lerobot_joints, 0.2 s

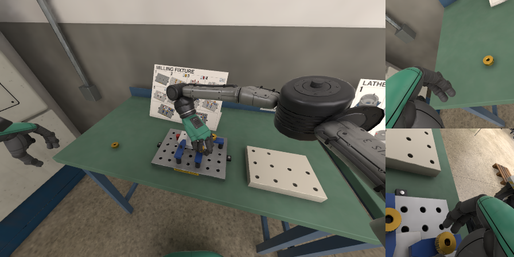R joints 100 6 -104 64 112 -115 -161, 458 -45 92, -1 0 -100, -78 -63 1, 38, tips 15 20 124, 24 73 125, 7 73 125, -10 40 66, -21 39 60. L joints 135 115 -114 132 68 -77 30, 378 421 171, 0 0 -100, -98 -18 0, 50, tips 15 -15 125, 23 -79 126, 6 -79 125, -10 -40 66, -21 -39 60. Torso joints 270. Base. Head -2 35. Camera 130 -2 472, 75 -2 -66, -3 -100 0
{"right_j1.pos": 99.5, "right_j2.pos": 5.8, "right_j3.pos": -104.4, "right_j4.pos": 64.3, "right_j5.pos": 112.0, "right_j6.pos": -114.8, "right_j7.pos": -160.5, "right_grip.pos": 40, "right_thumb_x.pos": 15.0, "right_thumb_y.pos": 20.0, "right_thumb_z.pos": 124.3, "right_index_x.pos": 23.8, "right_index_y.pos": 73.3, "right_index_z.pos": 125.2, "right_middle_x.pos": 6.6, "right_middle_y.pos": 73.2, "right_middle_z.pos": 124.8, "right_ring_x.pos": -9.7, "right_ring_y.pos": 40.2, "right_ring_z.pos": 66.1, "right_little_x.pos": -20.9, "right_little_y.pos": 39.0, "right_little_z.pos": 59.7, "left_j1.pos": 134.6, "left_j2.pos": 114.7, "left_j3.pos": -114.1, "left_j4.pos": 132.2, "left_j5.pos": 68.3, "left_j6.pos": -76.6, "left_j7.pos": 29.6, "left_grip.pos": 52, "left_thumb_x.pos": 15.2, "left_thumb_y.pos": -14.5, "left_thumb_z.pos": 124.6, "left_index_x.pos": 23.3, "left_index_y.pos": -79.2, "left_index_z.pos": 125.5, "left_middle_x.pos": 6.4, "left_middle_y.pos": -79.1, "left_middle_z.pos": 125.4, "left_ring_x.pos": -10.0, "left_ring_y.pos": -40.1, "left_ring_z.pos": 65.8, "left_little_x.pos": -21.4, "left_little_y.pos": -38.9, "left_little_z.pos": 60.0, "t1.pos": 270.1, "forward.pos": 0.0, "left.pos": 0.0, "turn_left.pos": 0.0, "pan.pos": -1.6, "tilt.pos": 35.4}

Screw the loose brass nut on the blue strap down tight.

{"right_j1.pos": 99.6, "right_j2.pos": 5.9, "right_j3.pos": -104.5, "right_j4.pos": 64.4, "right_j5.pos": 111.9, "right_j6.pos": -114.7, "right_j7.pos": -160.3, "right_grip.pos": 39, "right_thumb_x.pos": 15.0, "right_thumb_y.pos": 21.0, "right_thumb_z.pos": 124.3, "right_index_x.pos": 23.8, "right_index_y.pos": 72.3, "right_index_z.pos": 125.2, "right_middle_x.pos": 6.3, "right_middle_y.pos": 72.6, "right_middle_z.pos": 125.3, "right_ring_x.pos": -9.8, "right_ring_y.pos": 40.3, "right_ring_z.pos": 65.8, "right_little_x.pos": -20.6, "right_little_y.pos": 38.9, "right_little_z.pos": 59.7, "left_j1.pos": 134.6, "left_j2.pos": 114.7, "left_j3.pos": -114.1, "left_j4.pos": 132.2, "left_j5.pos": 68.4, "left_j6.pos": -76.6, "left_j7.pos": 29.6, "left_grip.pos": 52, "left_thumb_x.pos": 15.3, "left_thumb_y.pos": -14.4, "left_thumb_z.pos": 124.5, "left_index_x.pos": 23.3, "left_index_y.pos": -79.4, "left_index_z.pos": 125.6, "left_middle_x.pos": 6.3, "left_middle_y.pos": -79.9, "left_middle_z.pos": 125.8, "left_ring_x.pos": -10.0, "left_ring_y.pos": -40.2, "left_ring_z.pos": 65.9, "left_little_x.pos": -21.2, "left_little_y.pos": -38.9, "left_little_z.pos": 60.0, "t1.pos": 270.1, "forward.pos": 0.1, "left.pos": 0.0, "turn_left.pos": 0.0, "pan.pos": -1.6, "tilt.pos": 35.5}
